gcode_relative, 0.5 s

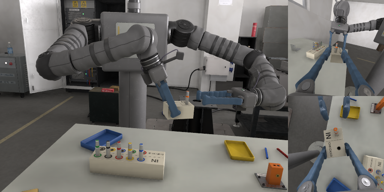R 485 94 124, -3 43 -90, 100 7 0, 59. L 494 202 163, 0 -100 0, -100 0 0, 40. Camera 1208 -94 378, -95 12 -28, 12 99 2

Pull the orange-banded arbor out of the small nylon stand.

T1 G91 G1 X0.0 Y0.0 Z0.0 A0.0 B0.0 C0.0 S49.3
T2 G91 G1 X-1.0 Y-42.9 Z0.8
